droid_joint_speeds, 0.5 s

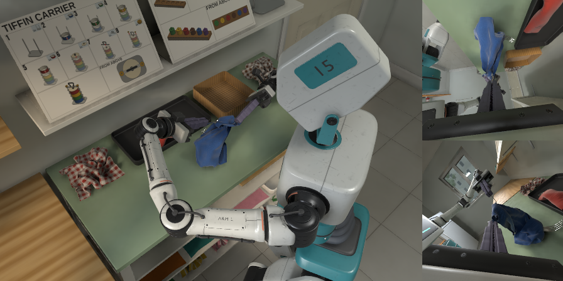R joints 100 90 -123 115 -3 49 -60, 386 -194 955, 23 96 -14, 58 -25 -77, 2. L joints 84 24 -75 72 138 -74 -69, 474 -65 1019, -33 -82 -46, 93 -38 1, 3. Torso joints 287. Base. Camera 51 764 1942, 29 -61 -74, -90 -43 0

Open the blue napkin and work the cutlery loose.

[-0.01, -0.04, 0.01, -0.10, 0.03, 0.07, -0.02, 1.00, 0.00, 0.00, 0.00, 0.00, 0.00, 0.00, 0.00, 1.00, 0.000, 0.000, 0.000, 0.000]
